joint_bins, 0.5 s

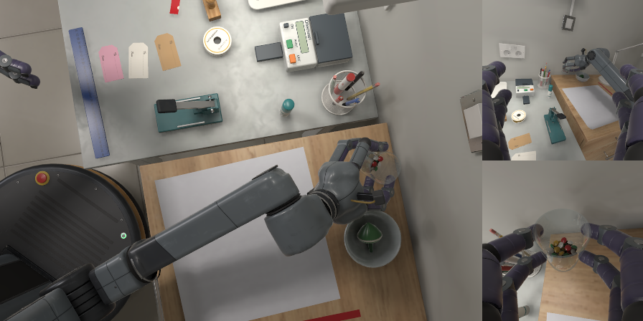R joints 14 3 25 98 0 -60 111, 710 -583 119, 73 -31 -61, -59 -74 -32, 50, tips 22 -35 176, 22 34 175, -22 33 176, -22 -33 176. L joints -3 16 -3 118 -91 62 -140, 550 3 332, 38 -92 -7, -90 -39 18, 151, tips 22 88 176, 22 -88 176, -22 -88 176, -22 88 176. Torso joints 683. Camera 502 -396 1064, 7 4 -100, 57 -82 1

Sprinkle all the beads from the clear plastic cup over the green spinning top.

137 111 157 147 133 100 163 59 128 128 128 128 128 128 128 128 128 128 128 128 128 128 128 128 128 128 128 255 128 128 128 128 128 128 128 128 128 128 128 128 128
